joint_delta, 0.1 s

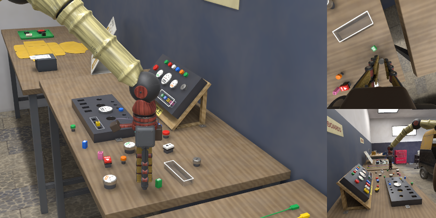R joints 56 40 26 67 0 47 -18, 428 -580 905, 0 0 -100, -62 -79 0, 17. Torso joints 279. Camera -248 -1361 1545, 64 67 -38, 73 -68 2

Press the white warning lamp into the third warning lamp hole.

R466447506540499508554483
